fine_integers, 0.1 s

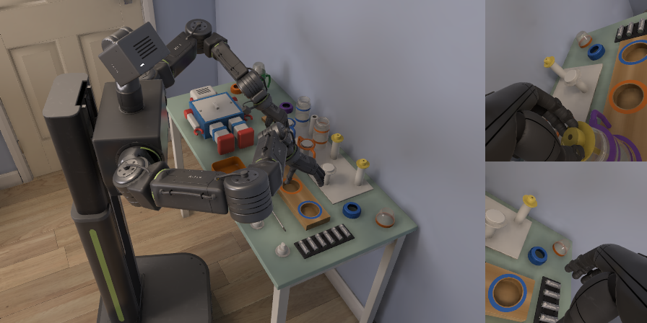R 519 -86 202, 0 0 -100, 100 0 0, 80, tips 13 -7 104, 18 86 105, 3 86 106, -11 86 102, -23 85 87. L 482 179 164, 0 0 -100, -94 35 0, 17, tips 12 -23 105, 20 -52 106, 5 -53 105, -9 -36 47, -18 -35 43. Base. Camera 241 -1026 1147, 8 74 -67, 99 -10 0
51915,-8597,20228,-22248,-22159,-58,8021,1275,-696,10435,1801,8589,10535,327,8583,10565,-1062,8576,10247,-2331,8536,8719,48205,17875,16377,17954,-25756,4,1717,1250,-2301,10453,1999,-5248,10600,496,-5308,10498,-883,-3594,4676,-1841,-3521,4280,0,0,0

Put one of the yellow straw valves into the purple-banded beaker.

51917,-8612,20219,-22220,-22187,-45,7987,1280,-694,10449,1796,8585,10540,332,8601,10564,-1058,8594,10244,-2324,8555,8714,48309,17922,15090,17961,-25749,12,236,1453,-3622,10077,1853,-4381,10320,485,-4835,10315,-901,-3615,4648,-1808,-3518,4278,3,-14,-6
